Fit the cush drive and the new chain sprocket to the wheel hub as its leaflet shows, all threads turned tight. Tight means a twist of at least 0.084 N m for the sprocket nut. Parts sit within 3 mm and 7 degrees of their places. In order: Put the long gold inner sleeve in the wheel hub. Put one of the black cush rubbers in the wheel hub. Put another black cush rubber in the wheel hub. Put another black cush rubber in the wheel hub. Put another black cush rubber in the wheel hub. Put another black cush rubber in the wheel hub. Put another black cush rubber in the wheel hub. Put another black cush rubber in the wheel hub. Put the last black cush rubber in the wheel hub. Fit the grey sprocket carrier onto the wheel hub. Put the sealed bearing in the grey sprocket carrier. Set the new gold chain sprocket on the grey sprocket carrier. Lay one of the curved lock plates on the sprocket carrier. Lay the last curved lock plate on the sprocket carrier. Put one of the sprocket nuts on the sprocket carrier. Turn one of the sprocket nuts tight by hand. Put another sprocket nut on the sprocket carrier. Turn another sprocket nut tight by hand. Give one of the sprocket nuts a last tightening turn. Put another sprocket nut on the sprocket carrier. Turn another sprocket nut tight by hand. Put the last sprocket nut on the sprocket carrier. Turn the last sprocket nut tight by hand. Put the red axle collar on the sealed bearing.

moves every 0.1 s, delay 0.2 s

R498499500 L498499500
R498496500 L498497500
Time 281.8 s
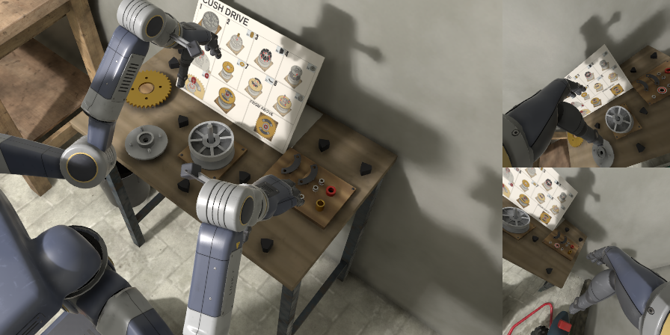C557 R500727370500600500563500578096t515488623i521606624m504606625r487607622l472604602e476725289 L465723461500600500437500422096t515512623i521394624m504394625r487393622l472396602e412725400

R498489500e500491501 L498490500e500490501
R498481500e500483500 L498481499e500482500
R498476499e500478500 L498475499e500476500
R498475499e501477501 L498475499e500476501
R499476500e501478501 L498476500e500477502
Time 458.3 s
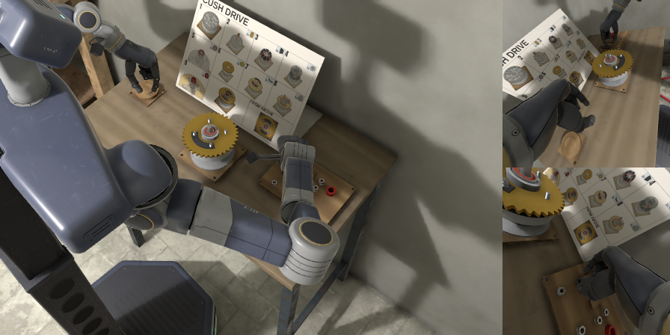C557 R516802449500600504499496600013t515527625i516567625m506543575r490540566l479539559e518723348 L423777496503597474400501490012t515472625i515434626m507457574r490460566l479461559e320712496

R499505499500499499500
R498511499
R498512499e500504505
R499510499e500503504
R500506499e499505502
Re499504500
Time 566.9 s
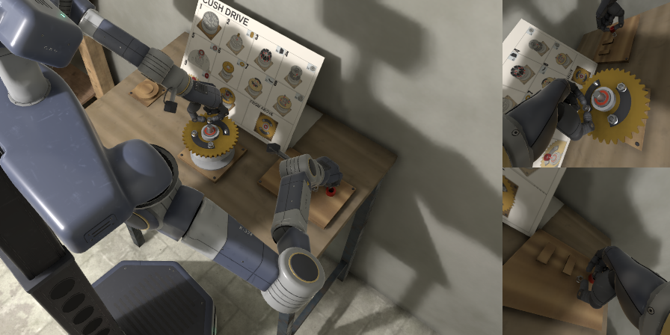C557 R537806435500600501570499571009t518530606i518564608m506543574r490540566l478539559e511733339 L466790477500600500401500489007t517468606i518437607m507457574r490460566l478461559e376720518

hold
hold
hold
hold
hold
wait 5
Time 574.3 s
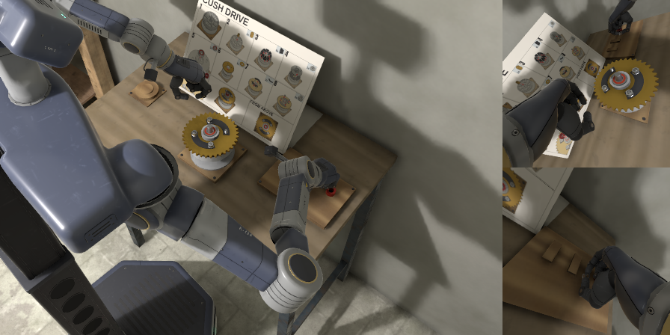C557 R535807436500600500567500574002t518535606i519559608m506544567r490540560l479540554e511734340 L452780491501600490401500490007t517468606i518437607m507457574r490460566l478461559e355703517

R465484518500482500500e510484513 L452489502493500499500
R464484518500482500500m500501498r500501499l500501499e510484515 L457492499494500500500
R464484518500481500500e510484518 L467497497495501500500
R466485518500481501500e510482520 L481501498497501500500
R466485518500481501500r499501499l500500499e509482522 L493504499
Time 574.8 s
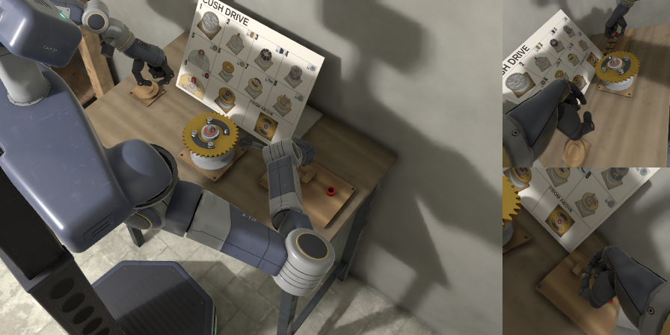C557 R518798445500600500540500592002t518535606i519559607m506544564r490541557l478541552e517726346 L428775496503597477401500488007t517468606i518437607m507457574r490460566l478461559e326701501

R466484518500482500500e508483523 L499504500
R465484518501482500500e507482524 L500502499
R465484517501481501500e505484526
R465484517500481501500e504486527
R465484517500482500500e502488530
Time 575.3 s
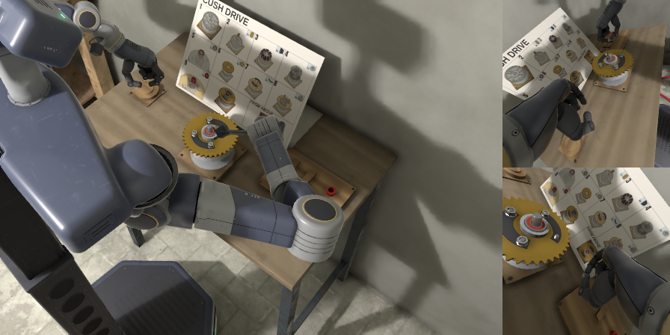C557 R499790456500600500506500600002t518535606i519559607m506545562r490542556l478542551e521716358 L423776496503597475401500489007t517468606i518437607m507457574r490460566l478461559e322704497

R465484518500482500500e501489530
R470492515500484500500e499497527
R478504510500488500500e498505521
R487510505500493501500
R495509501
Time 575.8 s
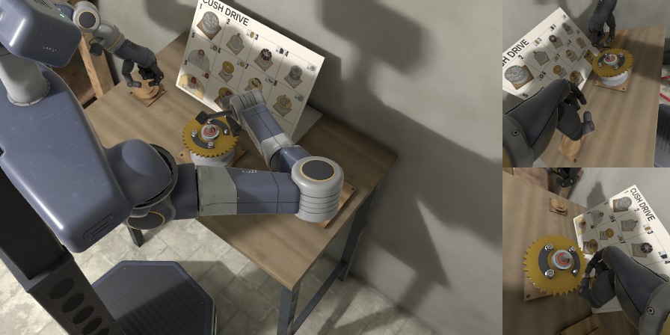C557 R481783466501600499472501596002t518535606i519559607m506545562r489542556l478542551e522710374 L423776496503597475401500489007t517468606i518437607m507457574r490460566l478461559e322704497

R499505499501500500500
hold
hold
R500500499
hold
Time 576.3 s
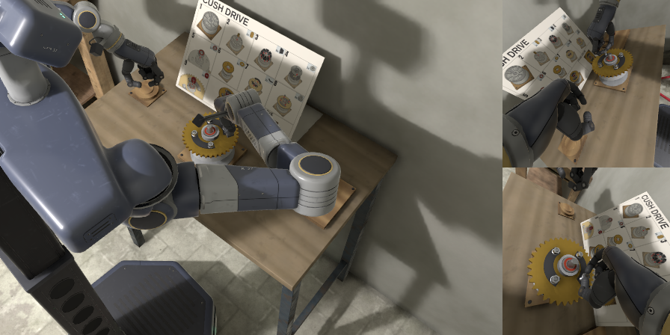C557 R477786468500600500466500594002t518535606i519559607m506545562r489542556l478542551e522713377 L423776496503597475401500489007t517468606i518437607m507457574r490460566l478461559e322704497

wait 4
R500499498
L500499498
R500500498
R500500498
hold
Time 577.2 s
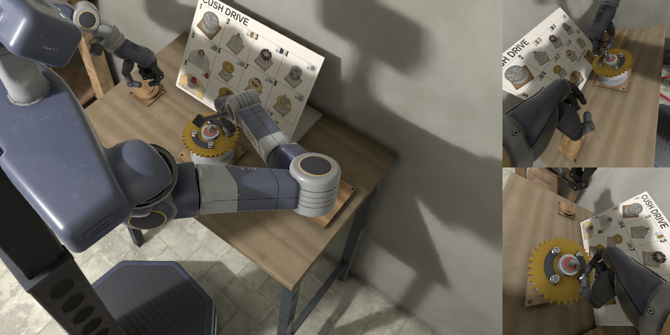C557 R477787467500600500466500594002t518535606i519559607m506545562r489542556l478542551e522713377 L423776495503597475401500489007t517468606i518437607m507457574r490460566l478461559e322704497

hold
hold
hold
hold
hold
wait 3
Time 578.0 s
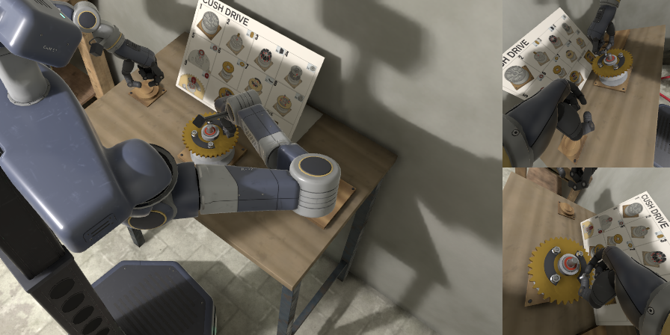C557 R478787467500600500466500594002t518535606i519559607m506545562r489542556l478542551e522713377 L423776495503597475401500489007t517468606i518437607m507457574r490460566l478461559e322704497

hold
hold
hold
hold
hold
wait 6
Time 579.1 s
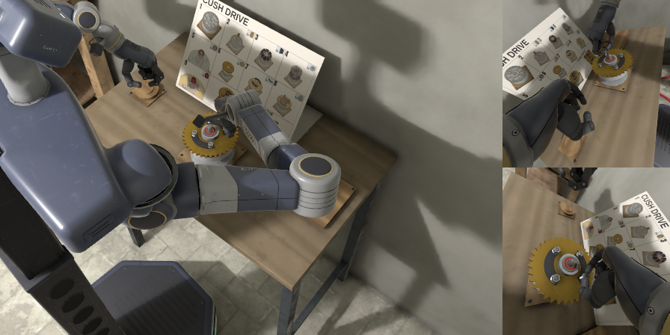C557 R478787467500600500466500594002t518535606i519559607m506545562r489542556l478542551e522713377 L423776495503597475401500489007t517468606i518437607m507457574r490460566l478461559e322704497

hold
hold
hold
hold
hold
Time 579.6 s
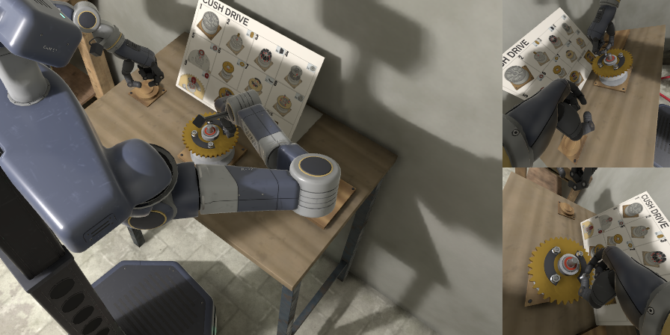C557 R478787467500600500466500594002t518535606i519559607m506545562r489542556l478542551e522713377 L423776495503597475401500489007t517468606i518437607m507457574r490460566l478461559e322704497

hold
hold
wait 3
R500501499501500500500
R500503499503500501500
R499504498
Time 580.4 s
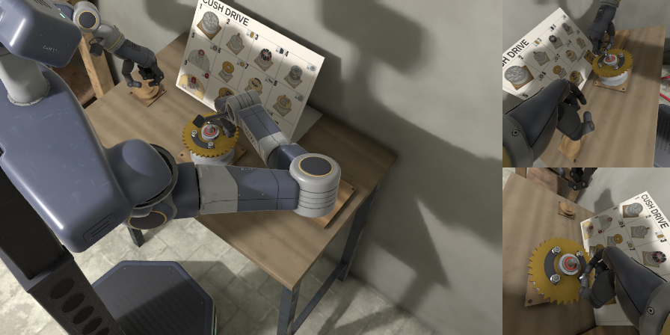C557 R478787467500600500466500594002t518535606i519559607m506545562r489542556l478542551e522713377 L423776495503597475401500489007t517468606i518437607m507457574r490460566l478461559e322704497

R499504498
R500504499
R500503499500501500500
R499502499500505500500
R499500499500509500500
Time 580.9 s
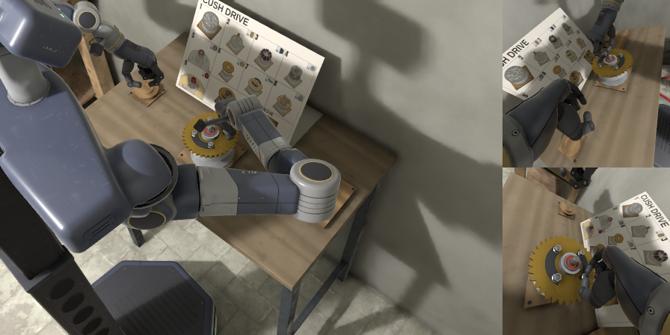C557 R478789467499600502466497594002t518535606i519559607m506545562r489542556l478542551e522716375 L423776495503597475401500489007t517468606i518437607m507457574r490460566l478461559e322704497

R500500498500512500500
R500500498500513500500
R500500498500511500500e499508499
R499500499500508500500
R500500499500504499500
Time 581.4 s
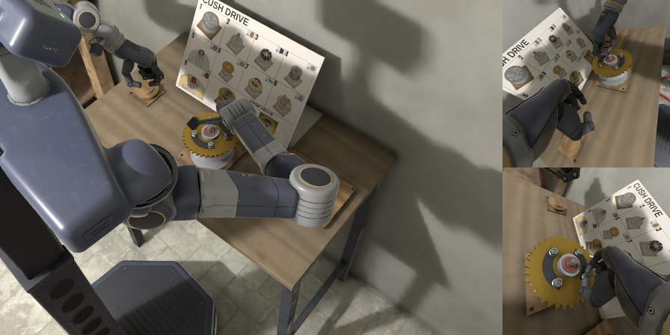C557 R478789467500600502482498598002t518534606i519559607m506545562r489542556l478542551e521720374 L423776495503597475401500489007t517468606i518437607m507457574r490460566l478461559e322704497

hold
hold
hold
hold
hold
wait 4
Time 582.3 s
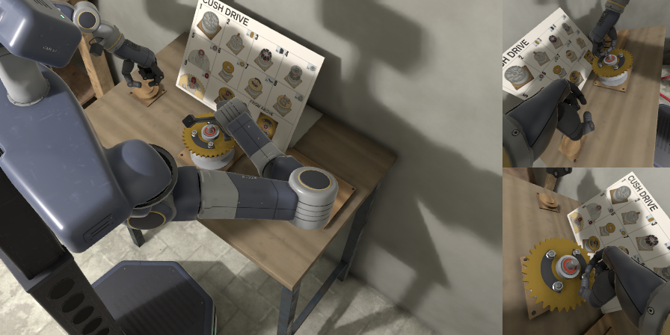C557 R478789467500600502490498599003t518534606i519559608m506545562r489542556l478542551e521721375 L423776495503597475401500489007t517468606i518437607m507457574r490460566l478461559e322704497

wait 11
Rt501503499i501496498
Rt500501500i500499500
Rt500499500i500501500
Rt500497501i500503500
Ri500503500
Rt500498500
Ri499501500m500499504r500498502l500499501
R499500498499500501500i499501500m500498507r500498506l501498505
Rm500498508r500499505l501499504
R500500498498500500500m500500506r500500503l501498504
R504500496t499500500m500501505r500500502l501499504
R512500492m500500502l501499504
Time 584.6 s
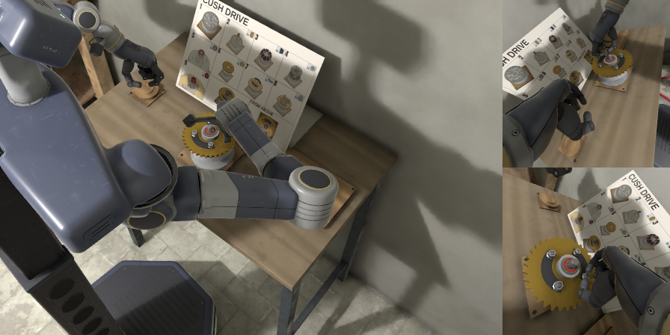C557 R478790467500600501490499599007t518531606i518562608m506543569r490540560l478540554e521721375 L423776495503597475401500489007t517468606i518437607m507457574r490460566l478461559e322704497

R513500496m500500502r500500502
R506500509r500500502
R492499518r500500502l500500501
R476499514r500500502e496505524
R473499502r500500502e497506514
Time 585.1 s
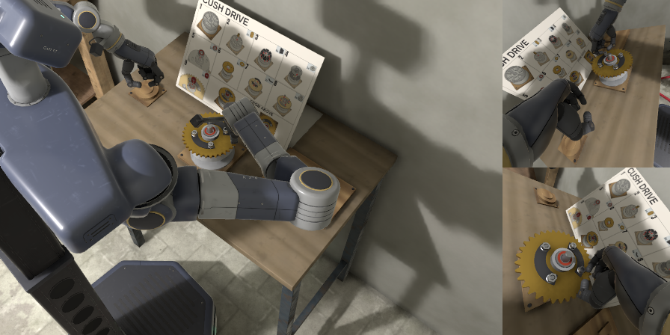C557 R482790467500600500490500599007t517531606i518563608m506543573r490540563l479539559e521719374 L423776495503597475401500489007t517468606i518437607m507457574r490460566l478461559e322704497

R479499486t505501500e500504496
R493499480t508502499
R518499485t505502499
R525500497t501500500
R520501512
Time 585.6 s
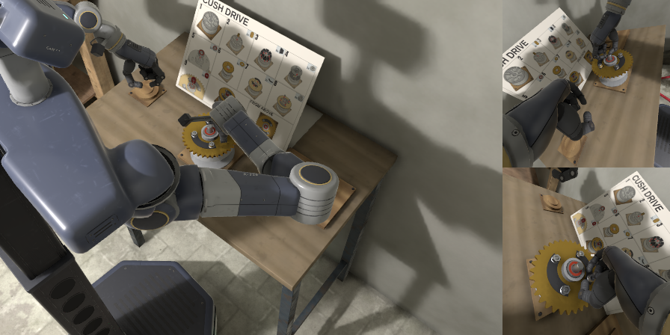C557 R475790466499600500490500599007t517531607i518563608m506543574r490540566l479539560e521721376 L423776495503597475401500489007t517468606i518437607m507457574r490460566l478461559e322704497

R499500518t499500500i500497499
R478499513e496504524
R472499501e497506514
R479498486
R493498480
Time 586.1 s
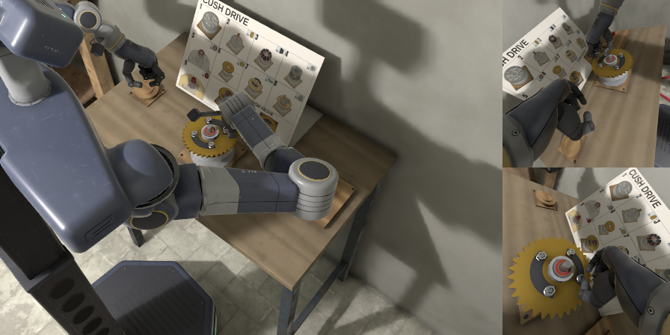C557 R479790471500600499490501599008t514530607i518563608m506543574r490540566l479539560e521719380 L424776495502597475401500489007t517468606i518437607m507457574r490460566l478461559e322704498

R519500485t504502499
R526500497t501500500
R521501512
R499500518e498498521
R478499513e496504524
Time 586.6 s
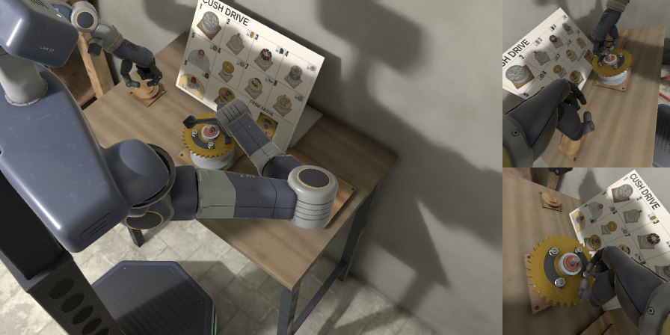C557 R479790466500600500489500599008t518531606i517565609m506543574r490540566l479539560e522719374 L422776496503597475401500489007t517468606i518437607m507457574r490460566l478461559e321704497

R472499501e497508513
R479498485t504501499e500506494
R492498480e503500482
R518500485t504502499e504492478
R525500497t501501500e503488489
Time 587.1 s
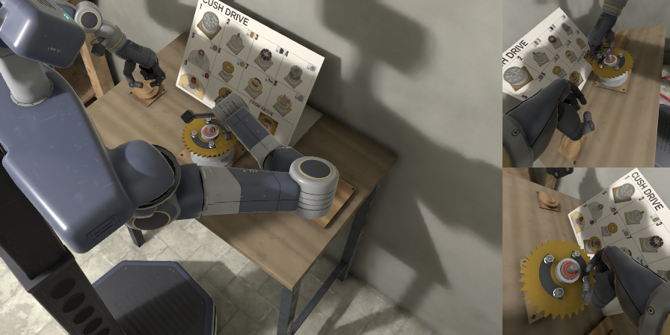C557 R475790468499600500489500599008t515530607i518563608m506543574r490540566l479539560e521720379 L424776495502597475401500490007t517468606i518437607m507457574r490460566l478461559e322704497

R521501512
R500501518t499500500
R478500514
R472498501
R478498485t504501500
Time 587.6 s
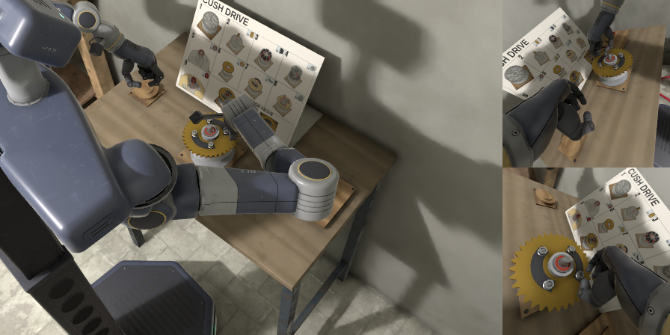C557 R481790470500600500489500599007t518531607i518563608m506543574r490540566l479539560e521717378 L423776496503597475401500489007t517468606i518437607m507457574r490460566l478461559e322704498

R492498479e503498483
R517499484t506502499e504489480
R526500497t502501500e503487489
R521501513t500500499
R500501518t499500500
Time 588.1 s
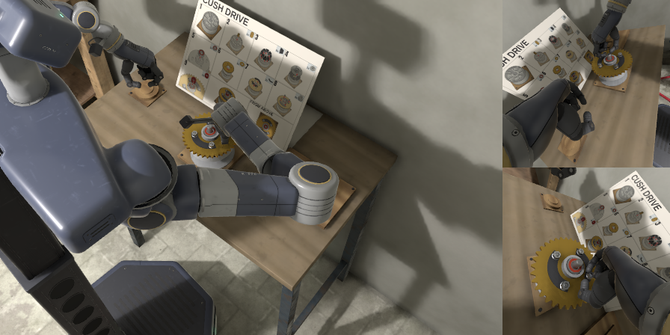C557 R476789465499600500489500599007t517531607i518564608m506543574r490540566l479539560e522718375 L422776495503597475401500489007t517468606i518437607m507457574r490460566l478461559e321704497

R478499513
R472498500
R478498485e500504496
R492499478t508502499e502498485
R516499484t508502499e504491479
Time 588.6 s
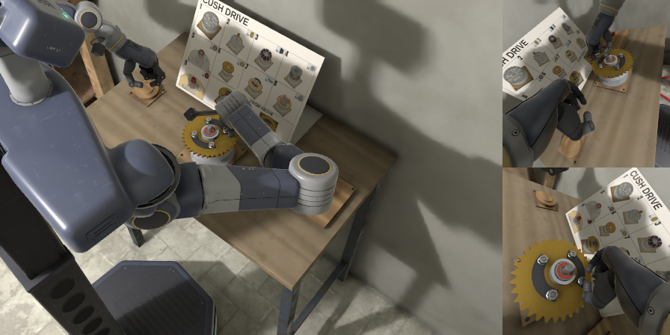C557 R478790471501600500490500600007t508530607i518563608m506543574r490540566l479539560e521719380 L424776495502597475401500489007t517468606i518437607m507457574r490460566l478461559e322704497

R525500497t502501500e503489488
R521501512t501500500e500493507
R500501518e498500519
R478499514e496508522
R472498501e496511513
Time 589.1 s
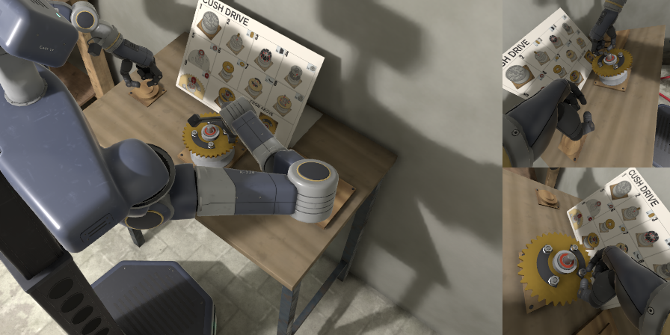C557 R481790468500600500489500599006t518532606i518563608m506543574r490540566l479539560e522716376 L422776496503597475401500489007t517468606i518437607m507457574r490460566l478461559e322704497

R478498485e500506495
R491499478t508501500e503499483
R513498484t509502499
R525499496t502500500
R517501511
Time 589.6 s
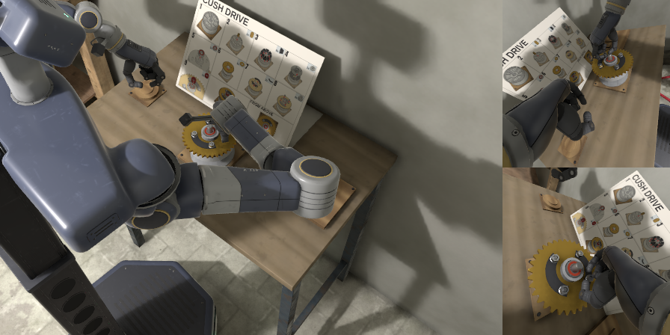C557 R475790466499600500489500599007t516531607i518563608m506543574r490540566l479539560e521718377 L423776495503597475401500489007t517468606i518437607m507457574r490460566l478461559e322704497

R499501518t499500500
R478500514t499500500
R472499501e497508513
R478498486e500504497
R491499479t510501499e503498484
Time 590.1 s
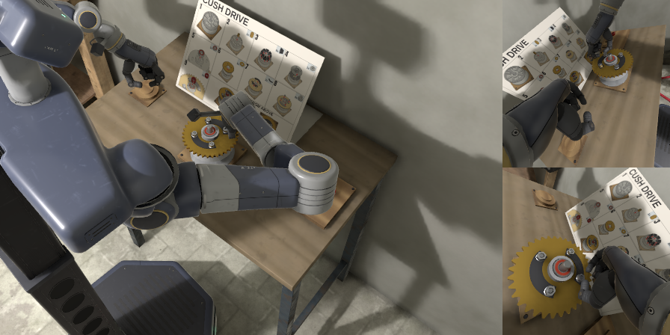C557 R479790471501600499490501600008t513530607i518563608m506543574r490540566l479539560e521717380 L424776495502597475401500489007t517468606i518437607m507457574r490460566l478461559e322704498

R516499484t507502498
R525500496t501501499
R521501512t499500500
R500501518
R478499514
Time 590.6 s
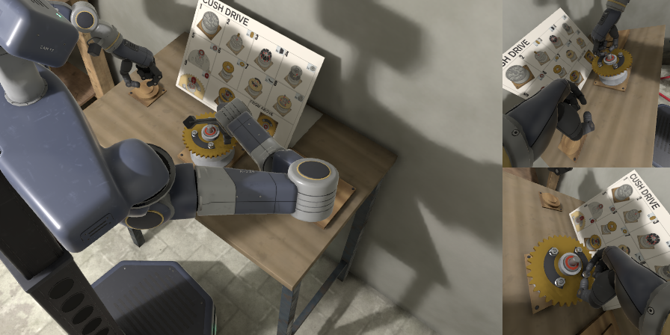C557 R479790466500600500489500599007t519532606i517565609m506543574r490540566l479539560e522715375 L422776496503597475401500489007t517468606i518437607m507457574r490460566l478461559e321704497

R473498502
R481498489t505501500e500503498
R488499484t508501500e502498491
R491498489t510501499e501500494
Rt504501499
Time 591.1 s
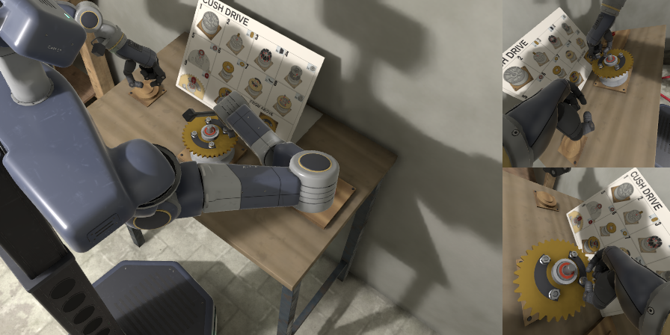C557 R477790469500600499490501600007t509531607i518563608m506543574r490540566l479539560e521716380 L424776495502597475401500489007t517468606i518437607m507457574r490460566l478461559e322704497

Rt501500500
hold
hold
hold
R500499498
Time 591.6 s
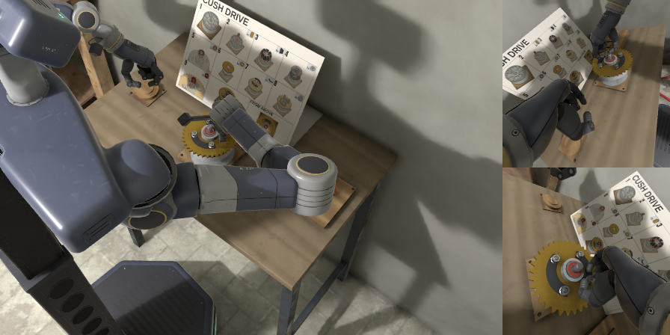C557 R475790467500600500490500599006t518532606i518563608m506543574r490540566l479539560e521717379 L423776496503597475401500489007t517468606i518437607m507457574r490460566l478461559e322704497

R500500498
hold
hold
hold
R498499496
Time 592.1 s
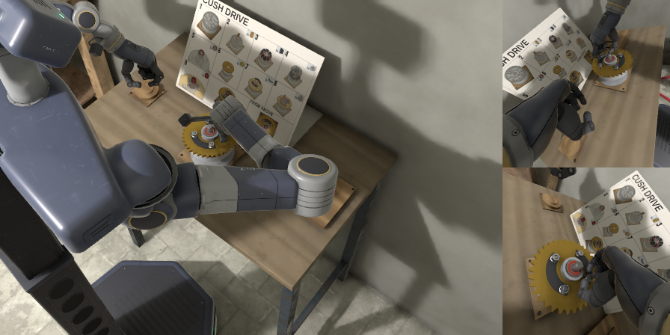C557 R475790467500600500490500599006t518532606i518563608m506543574r490540566l479539560e521717379 L423776495503597475401500489007t517468606i518437607m507457574r490460566l478461559e322704497

R498499493
R512500492
R526500495
R524500507
R511501516e498496516
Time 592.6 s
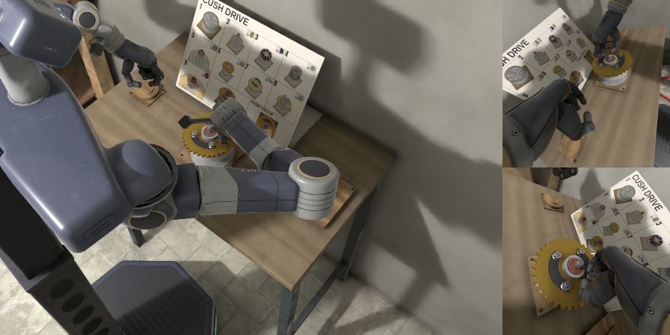C557 R476790465499600500489500599006t518532606i518563608m506543574r490540566l479539560e522716376 L423776496503597475401500489007t517468606i518437607m507457574r490460566l478461559e322704497

R486500516e496503524
R471499508
R475499492
R485499480
R504499480t511501499
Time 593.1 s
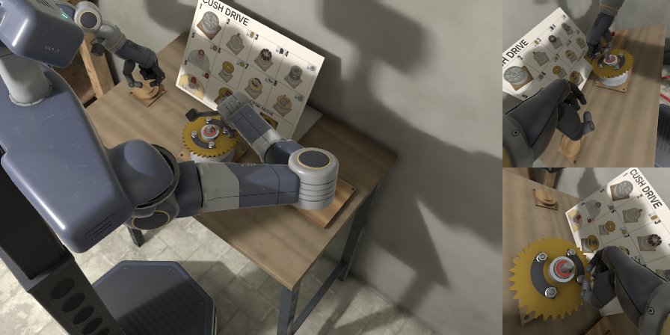C557 R479790471501600499490501600007t511531607i518563608m506543574r490540566l479539560e521715382 L424776495502597475401500489007t517468606i518437607m507457574r490460566l478461559e322704498

R525499490t503500499e504485482
R524500507t500500499
R510501517t499500500
R487500516
R472500507
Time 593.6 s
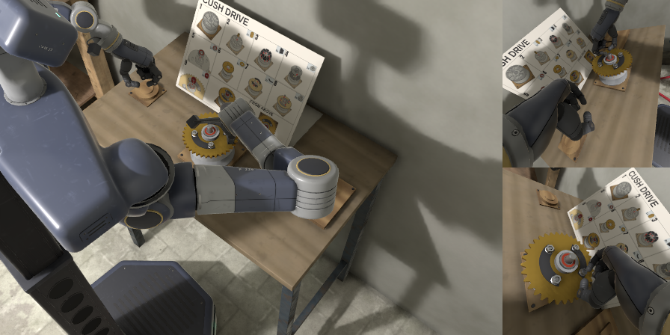C557 R481790466500600500489500599007t519531606i518564608m506543574r490540566l479539560e522713376 L422776496503597475401500489007t517468606i518437607m507457574r490460566l478461559e322704497

R475498491e499506503
R485498480
R508499482t508503499
R526500491t502501500
R524501506
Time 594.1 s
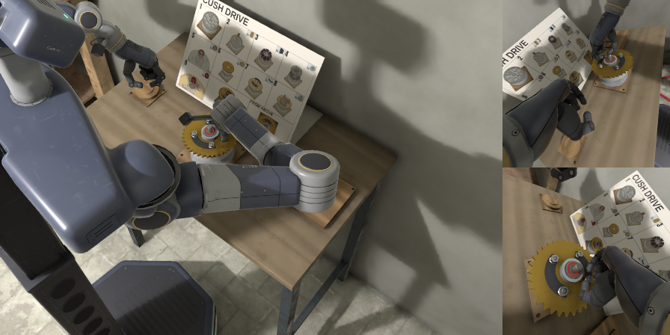C557 R475790467500600500490500599007t516531607i518563608m506543574r490540566l479539560e521715379 L423776495503597475401500489007t517468606i518437607m507457574r490460566l478461559e322704497

R510501517t499500500e498496517
R486500516e496503524
R472499507
R475498491
R485498479
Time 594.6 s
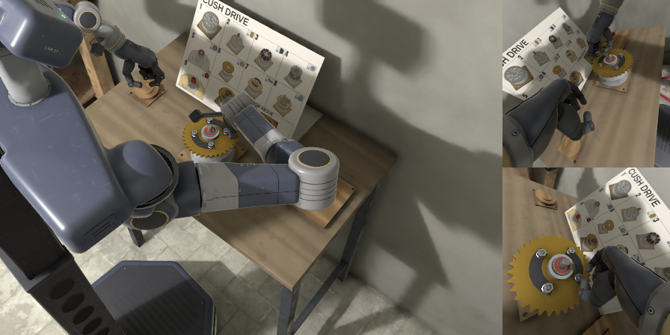C557 R480790470500600500490500599007t516531606i518563608m506543574r490540566l479539560e521713381 L424776496502597475401500489007t517468606i518437607m507457574r490460566l478461559e322704498

R504499480t511502499
R526500490t503501499
R524501507e501488501
R511502517t499500500e498492518
R486500516
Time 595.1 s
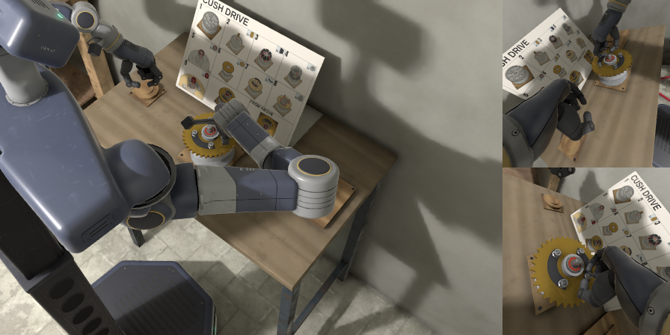C557 R478789465500600500489500599008t519532606i518566609m506543574r490540566l479539560e522713376 L422776495503597475401500489007t517468606i518437607m507457574r490460566l478461559e321704497

R472498507
R475498491
R485499479
R505499481t511502499
R526499490t503501500
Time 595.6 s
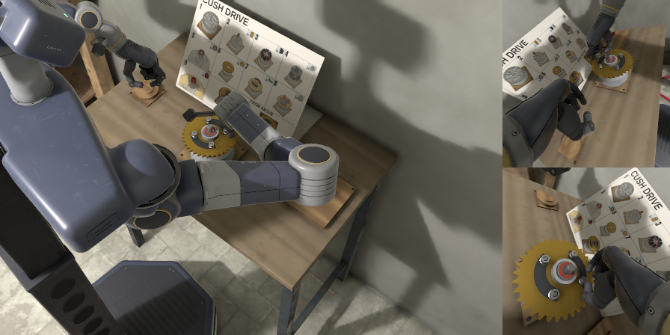C557 R477790469500600499490501600008t509530607i518563608m506543574r490540566l479539560e521714382 L424776495502597475401500489007t517468606i518437607m507457574r490460566l478461559e322704497

R524500506t500501500e501487500
R511502517t498500500e498494517
R486501517t499500500e496504524
R471499507
R475497491
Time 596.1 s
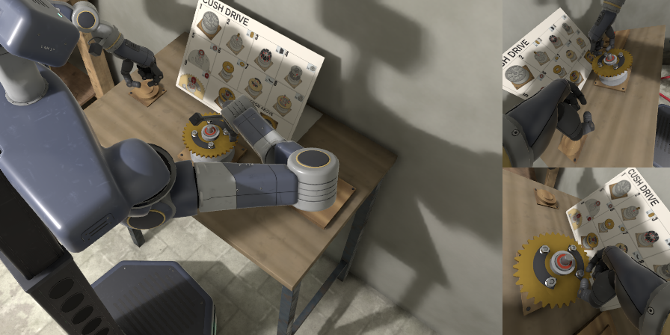C557 R481790469500600500489500599006t518532606i518563608m506543574r490540566l479539560e522711379 L423776495503597475401500489007t517468606i518437607m507457574r490460566l478461559e322704498

R485498479
R504498480t511501499
R526499491t503501499
R524500507
R512502517t499500500e498495516
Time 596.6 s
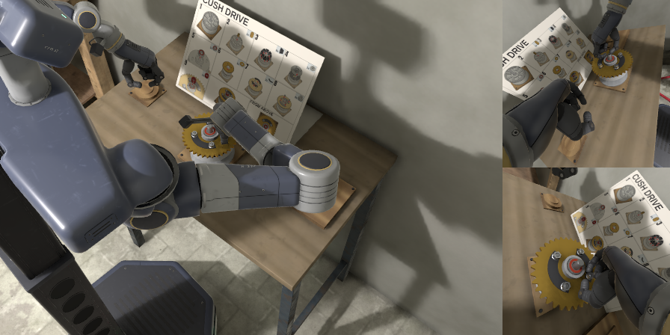C557 R476790465499600500489500599007t517531607i518563608m506543574r490540566l479539560e522713378 L423776495503597475401500489007t517468606i518437607m507457574r490460566l478461559e322704497

R487500516e496502523
R472499507
R475498491
R485499479
R503500479t512501500
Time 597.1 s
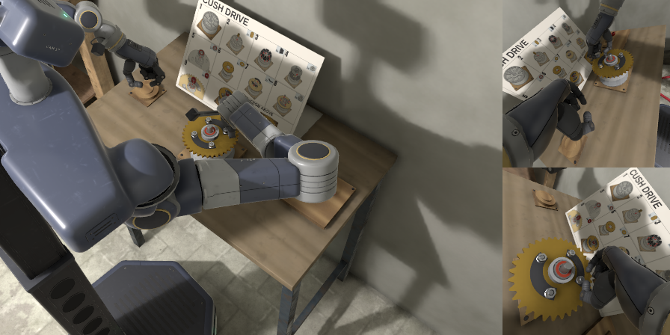C557 R479790471501600499490501600008t511530606i518563608m506543574r490540566l479539560e521711383 L424776496502597475401500489007t517468606i518437607m507457574r490460566l478461559e322704498

R525499489t504501500e503487483
R522500501t501500500e501486498
R517501510t499500500e499492509
R508502507500497500500e499496508
R497501501500491501500t499500500e500493507
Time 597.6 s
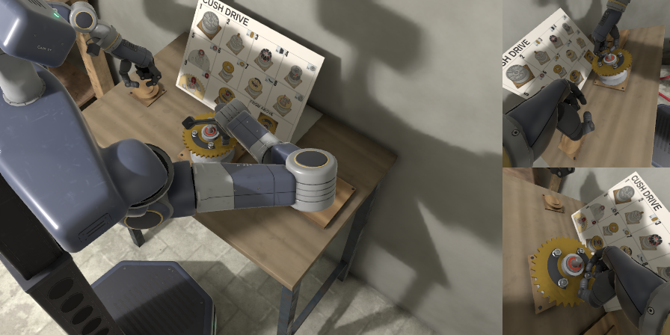C557 R478790466500600500488500599007t519532606i518564608m506543574r490540566l479539560e522710378 L421776495503597475401501489007t517468606i518437607m507457574r490460566l478461559e321704497

R492499498500489500500
R490498498501490499500
R494499499501494500500
hold
R501500499500499500500
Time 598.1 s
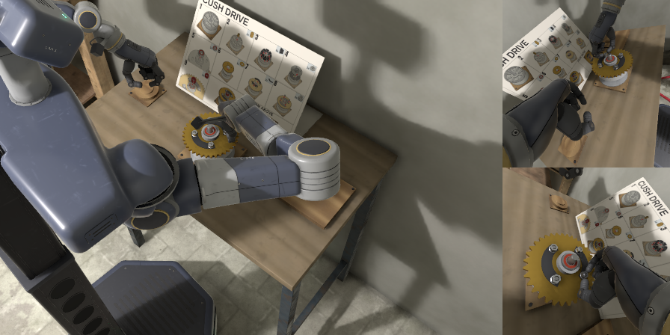C557 R478790467500600500475500597006t518531606i518563608m506543574r490540566l479539560e522706381 L423776495503597475401500489007t517468606i518437607m507457574r490460566l478461559e322704497

hold
hold
hold
hold
R499500499
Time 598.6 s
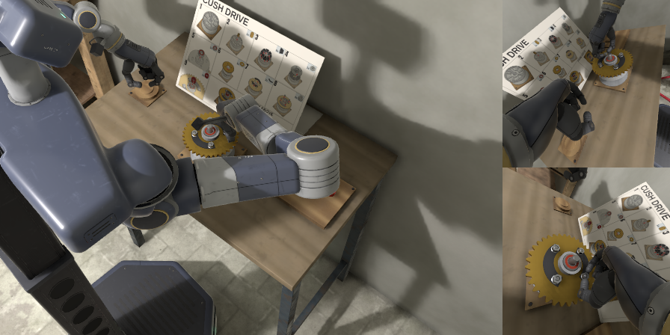C557 R478790467500600500472500596006t518531606i518563608m506543574r490540566l479539560e521705381 L423776495503597475401500489007t517468606i518437607m507457574r490460566l478461559e322704497

R498500499
hold
hold
hold
R499500498500503500500t500505500i501495500
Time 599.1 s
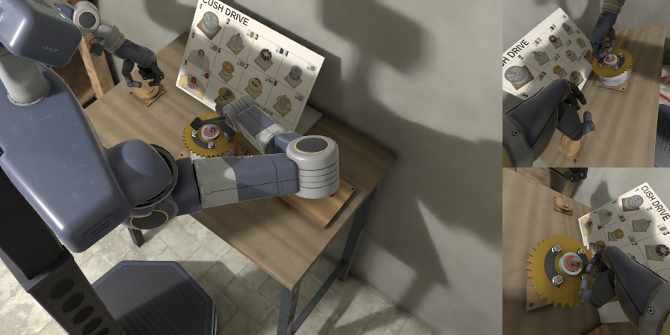C557 R477790467500600500473500596006t518531606i518563608m506543574r490540566l479539560e521705381 L423776496503597475401500489007t517468606i518437607m507457574r490460566l478461559e322704497

R499500498500505500500e500500501
R500499498500505500500i501495500e500502500
R500499499500505500500t500498499i500499499e501505500
R500500499500505500500t501506496i501493496m500500499r500500499l500500499
R499500498500506500500t502513492i503486491m500500497r500500497l501500497
